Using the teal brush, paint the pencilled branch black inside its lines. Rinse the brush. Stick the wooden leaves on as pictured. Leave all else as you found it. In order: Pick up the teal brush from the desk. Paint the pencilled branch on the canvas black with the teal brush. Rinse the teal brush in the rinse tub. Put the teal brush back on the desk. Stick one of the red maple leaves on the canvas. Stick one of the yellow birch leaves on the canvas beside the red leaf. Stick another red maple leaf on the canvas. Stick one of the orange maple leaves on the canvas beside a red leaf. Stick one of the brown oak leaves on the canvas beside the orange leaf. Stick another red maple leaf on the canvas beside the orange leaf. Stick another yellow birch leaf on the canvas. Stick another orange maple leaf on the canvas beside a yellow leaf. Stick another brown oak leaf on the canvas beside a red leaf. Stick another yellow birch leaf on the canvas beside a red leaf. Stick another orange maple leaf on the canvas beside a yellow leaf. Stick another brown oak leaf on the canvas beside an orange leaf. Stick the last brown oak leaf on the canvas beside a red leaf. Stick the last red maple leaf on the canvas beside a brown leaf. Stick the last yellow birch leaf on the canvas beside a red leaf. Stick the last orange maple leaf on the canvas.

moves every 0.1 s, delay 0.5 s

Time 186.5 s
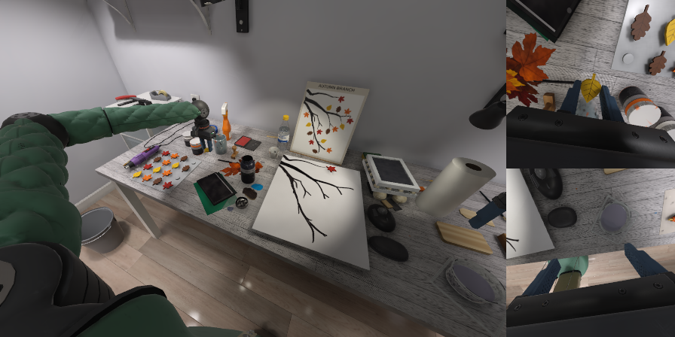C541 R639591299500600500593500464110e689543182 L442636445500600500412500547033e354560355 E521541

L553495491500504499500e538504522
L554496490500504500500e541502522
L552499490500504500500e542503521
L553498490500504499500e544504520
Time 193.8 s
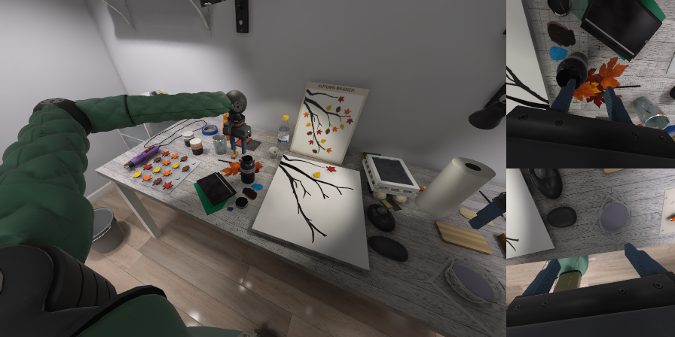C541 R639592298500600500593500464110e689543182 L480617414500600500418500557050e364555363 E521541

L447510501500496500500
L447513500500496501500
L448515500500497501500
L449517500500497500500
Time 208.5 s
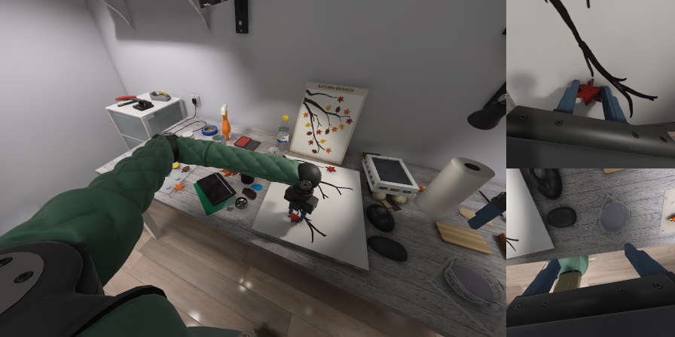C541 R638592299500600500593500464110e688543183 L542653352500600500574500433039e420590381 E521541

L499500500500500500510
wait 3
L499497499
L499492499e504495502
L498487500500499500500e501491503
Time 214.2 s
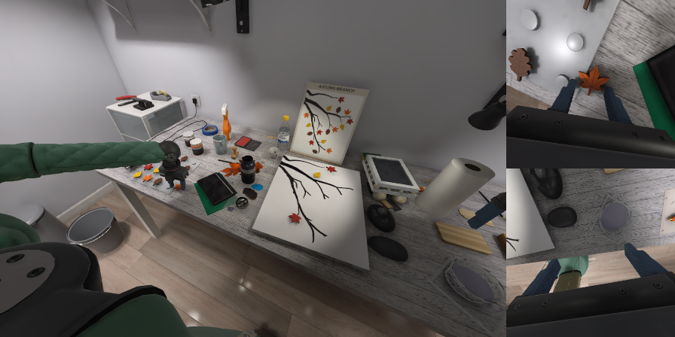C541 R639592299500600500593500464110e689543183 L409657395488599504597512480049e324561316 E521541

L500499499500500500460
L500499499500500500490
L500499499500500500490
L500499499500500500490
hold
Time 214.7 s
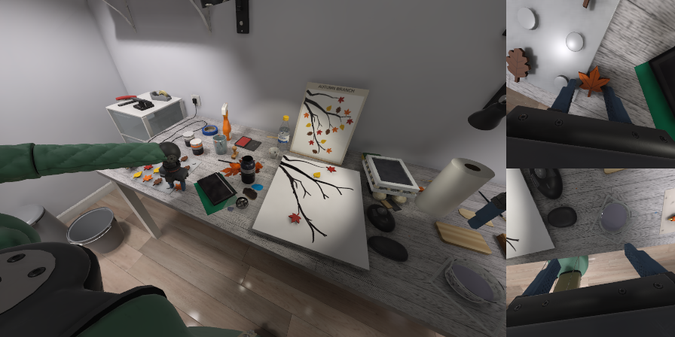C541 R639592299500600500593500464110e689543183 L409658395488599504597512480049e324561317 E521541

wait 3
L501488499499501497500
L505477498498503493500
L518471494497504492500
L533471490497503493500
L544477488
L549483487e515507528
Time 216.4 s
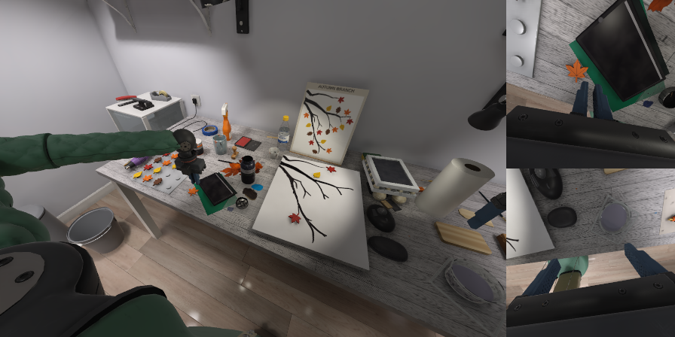C541 R639592299500600500593500464110e689543183 L438641388500600500597500475000e330562326 E521541

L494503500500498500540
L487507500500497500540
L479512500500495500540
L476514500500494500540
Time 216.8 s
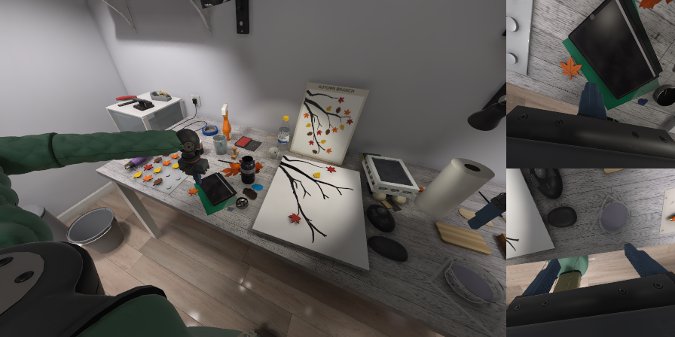C541 R639592299500600500593500464110e689543183 L440641387500600500597500475000e331563328 E521541

L479512500500495500500
L485508500501496500500
L492504500
L498500500500500500500
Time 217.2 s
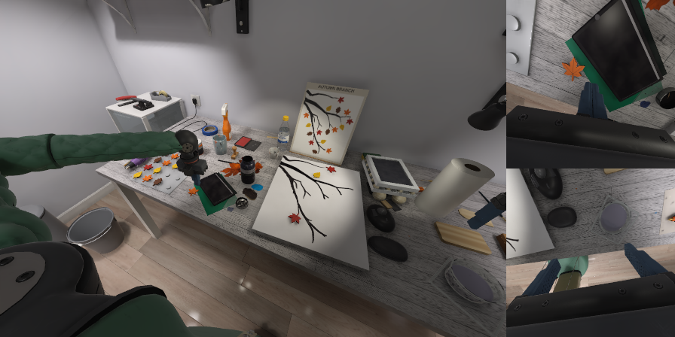C541 R639592299500600500593500464110e689543183 L437643387500600500597500477010e329563326 E521541

hold
hold
L500506498
L500514498
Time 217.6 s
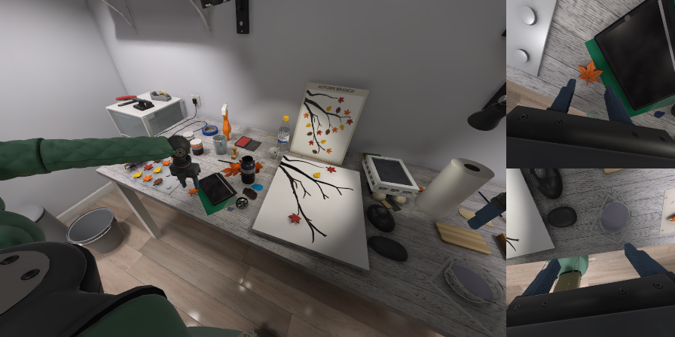C541 R639592299500600500593500464110e689543183 L428648388500600500599500485050e326561321 E521541

L500516499
L500514500
L500512499
L500510499
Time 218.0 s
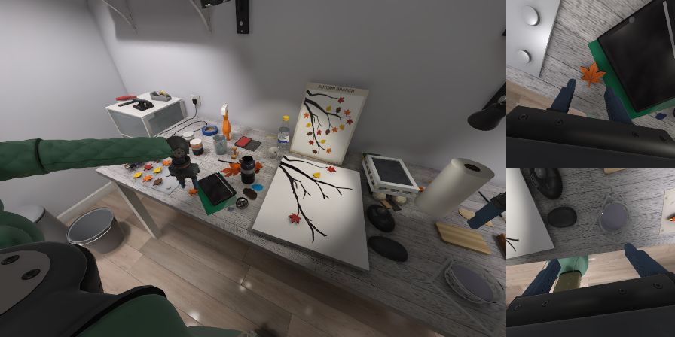C541 R639592299500600500593500464110e689543183 L428649388500600500599500485050e326561320 E521541

L500505499
hold
hold
L500499499500500500460
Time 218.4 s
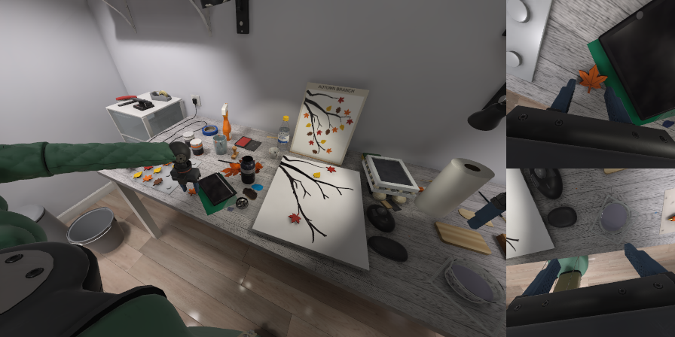C541 R639592299500600500593500464110e689543183 L428655388500600500599500485050e327563322 E521541

L500499499500500500460
L500499500500500500460
L499499500500500500460
L499499500500500500490
L500499499500500500490
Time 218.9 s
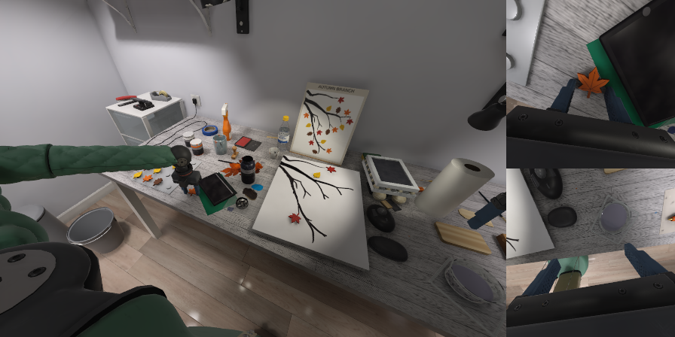C541 R639592299500600500593500464110e689543183 L428659388500600500599500485050e327564322 E521541

L500499499500500500490
hold
hold
hold
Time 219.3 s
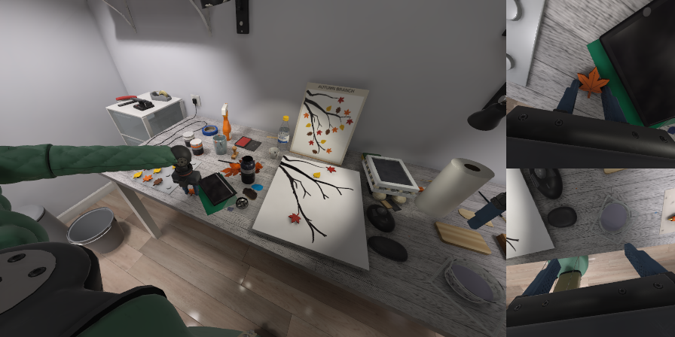C541 R639592299500600500593500464110e689543183 L428659388500600500599500485039e327564322 E521541

hold
L501487499500502500500
L506475497500504500500
L522472493500504500500
L539476490
L549480488500501500500e522508533
L551482488
L551485489
L553486490
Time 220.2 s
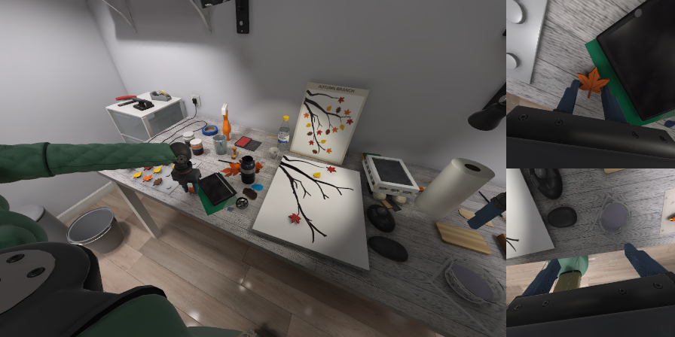C541 R639592299500600500593500464110e689543183 L429654387500600500598500482039e327563322 E521541

L552488494500501500500
L554490497500502499500e541512541
L553492499e544509540
L554494501500501500500e548510540
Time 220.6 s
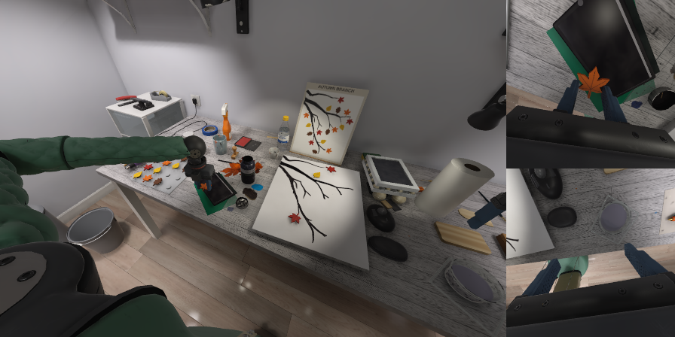C541 R639592299500600500593500464110e689543183 L448645383500600500598500480039e335566333 E521541

L553495504501502500500e549511537
L552496506501502499500e550511533
L553497506500502499500e551510531
L552498508500502500500e553509529
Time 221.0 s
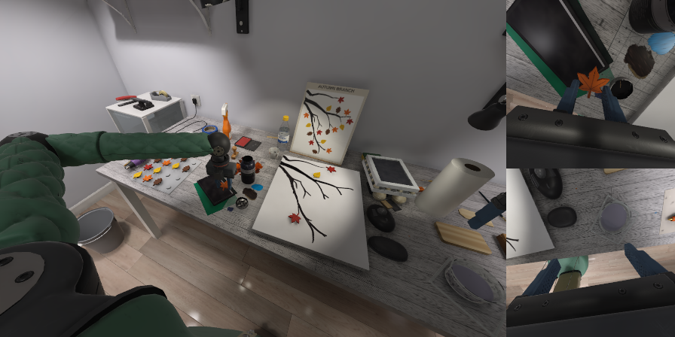C541 R639592299500600500593500464110e689543183 L471640380500600500598500478039e350571350 E521541

L552499509500502500500e553509526
L551499509501502499500e553508522
L552498509501502499500e554506520
L551499509500502500500e555506518
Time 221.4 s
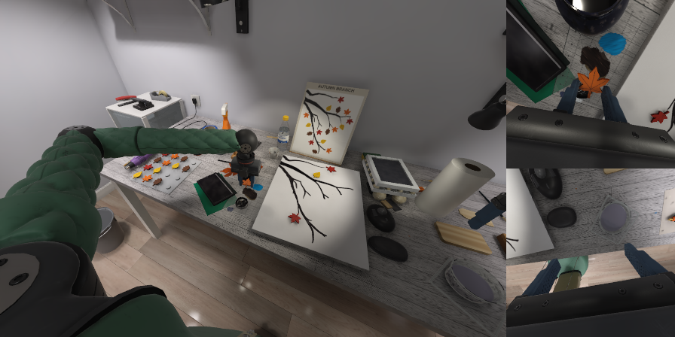C541 R639592299500600500593500464110e688543183 L495638382500600500597500476039e370575365 E521541

L552500508500502500500e557505516
L553500508501502499500
L552500508501502499500
L551501507500503499500
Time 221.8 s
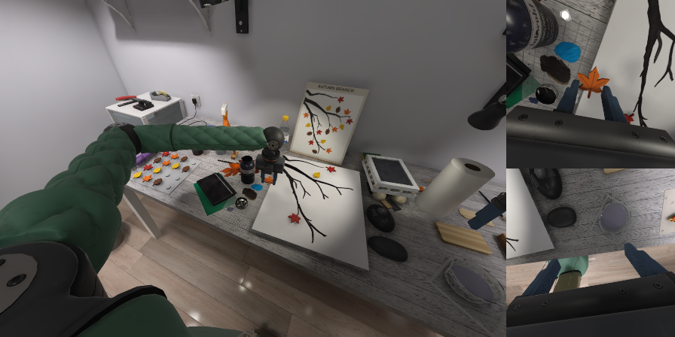C541 R639592298500600500593500464110e688543182 L519639385500600500596500473039e393578376 E521541

L553502506
L552504506501502500500e557502503
L552505506501502500500
L552504505501502499500
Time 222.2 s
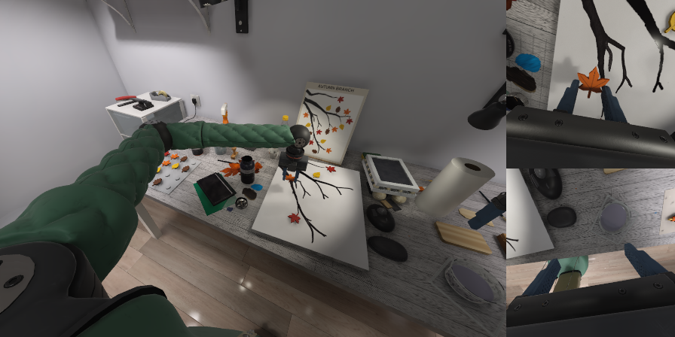C541 R639592298500600500593500464110e688543182 L542639389500600500595500470039e416580383 E521541

L552506504501502499500
L552507503501502499500e559504492
L551508503500502499500e558504489
L549508502500502499500e557504487
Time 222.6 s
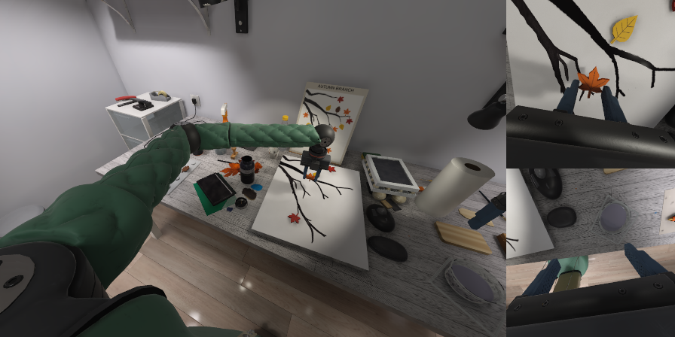C541 R638592298500600500593500464110e688543182 L563640392500600499594500467039e440581385 E521541

L538507501501502500500
L526504501
L512501501
L502499500500500499500
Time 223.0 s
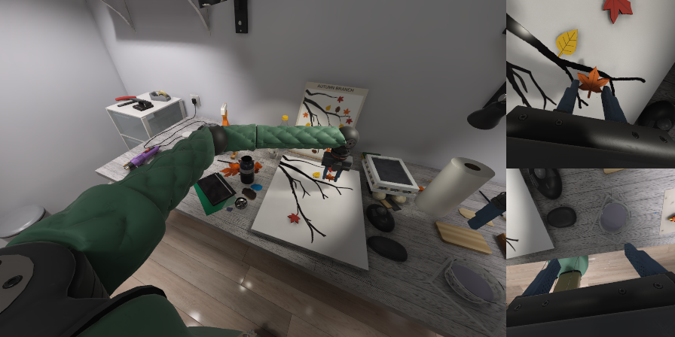C541 R638592298500600500593500464110e687543182 L589644394500600500593500464039e463583383 E521541

hold
hold
hold
L500499499
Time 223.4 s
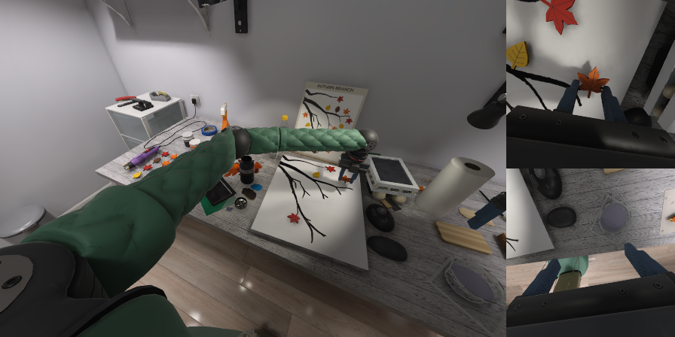C541 R638592298500600500593500464110e687543183 L607647395499600500592501461039e481583379 E521541

L499502499
L498508500500501500500
L498511501500502500500
L498510500
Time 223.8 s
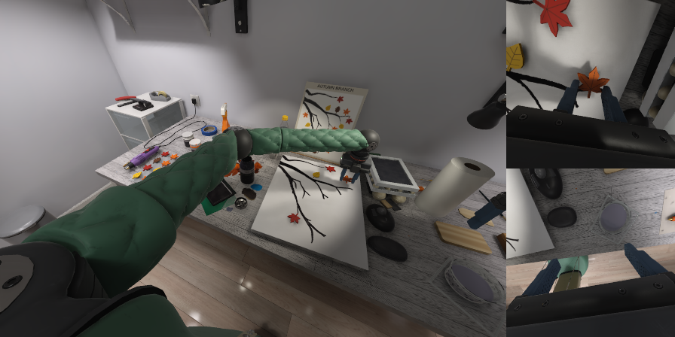C541 R638592298500600500593500464110e687543183 L608647395500600500592500461039e482583379 E521541

L499508499
L499507499
L499504499
hold
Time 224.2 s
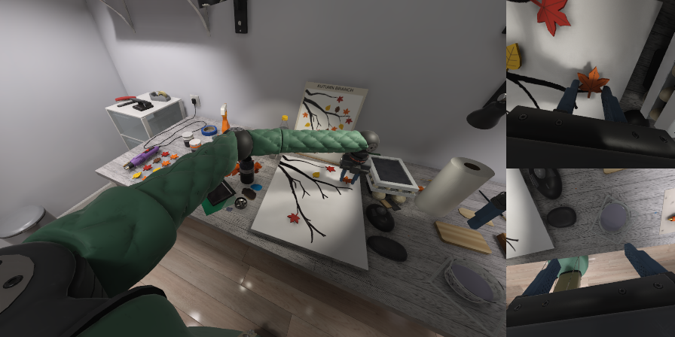C541 R638592298500600500593500464110e687543183 L608649395500600500592500461039e482584378 E521541

hold
hold
hold
L499500499500500500510
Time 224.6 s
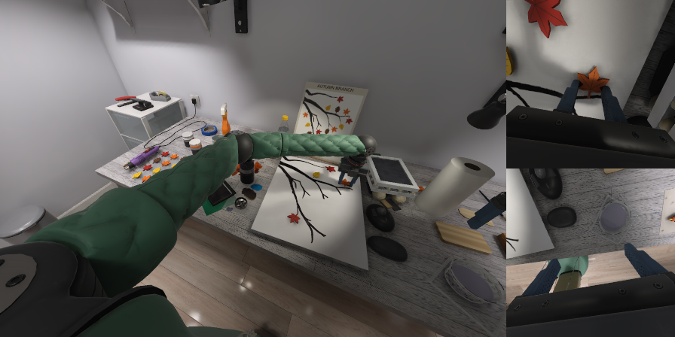C541 R638592298500600500593500464110e687543183 L608654395500600500591500460039e483587377 E521541

hold
hold
hold
L498497500
L498493500
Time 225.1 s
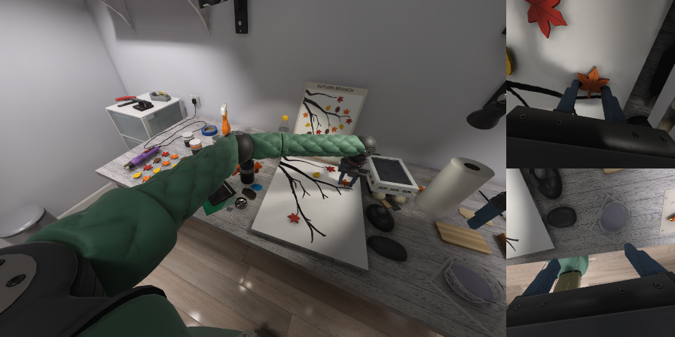C541 R638592299500600500593500464110e687543183 L608654396500600500591500460039e483587378 E521541

L497487500500500499497
L490480501500499499500e497492503
L480476504500498500500e488489506
L465479508e474492509
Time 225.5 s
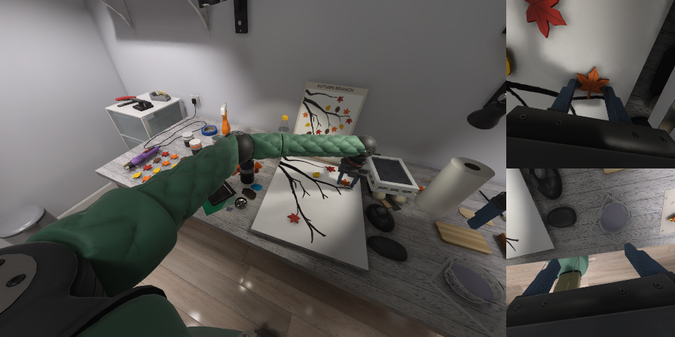C541 R638592298500600500593500464110e687543183 L608654395499600500591501460049e483587377 E521541

L452486511500500500500e461497510
L446490513e456499509
L446490513e456498507
L447491513e457498505
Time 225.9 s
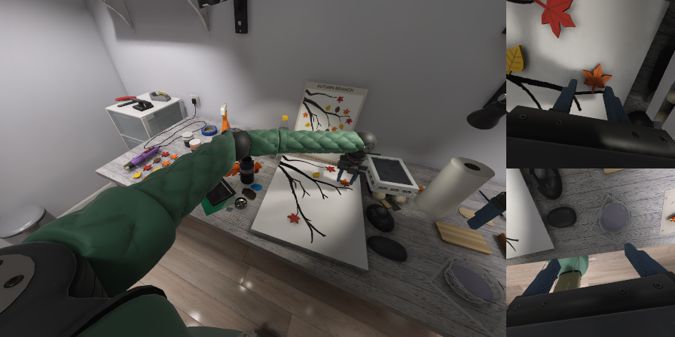C541 R638592298500600500593500464110e687543183 L606650396500600500592500460046e480585379 E521541

L447492514e457498503
L447493515e456499501
L446493516e458497500
L447494516
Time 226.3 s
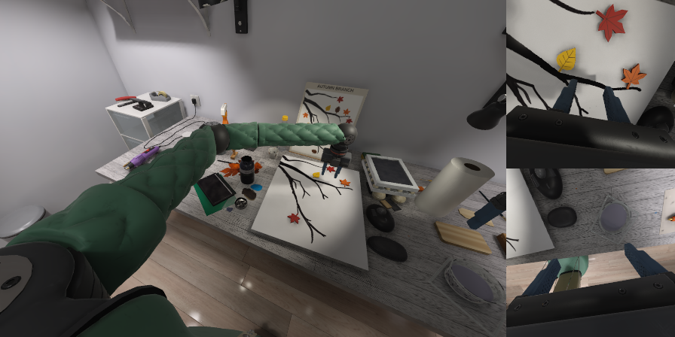C541 R638592298500600500593500464110e687543183 L585643401500600501592500461046e462581384 E521541

L447495516500501500500
L447496516
L448497517e463496494
L447497518e463495493
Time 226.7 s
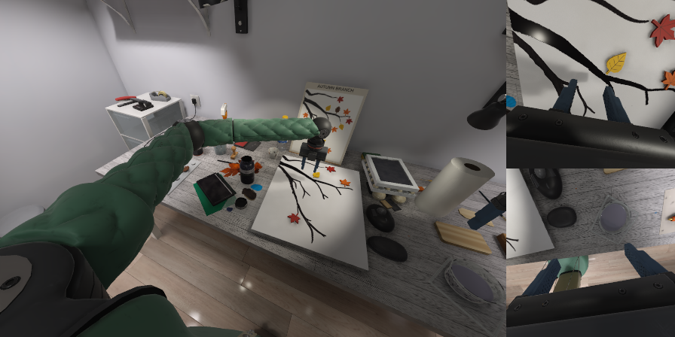C541 R638592298500600500593500464110e688543182 L562640408500600500592500461046e440579386 E521541

L447497518e466497492
L448498518e466499490
L448499519e466496489
L447500519
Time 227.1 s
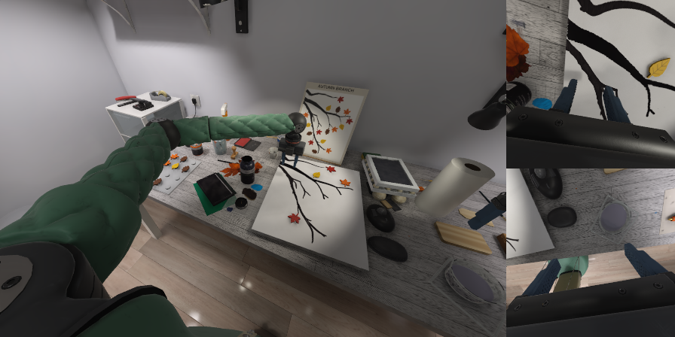C541 R638592298500600500593500464110e688543182 L540638415501600501592500460046e419578384 E521541

L447499519
L447499519
L448498518
L447498518500499500500e475495488
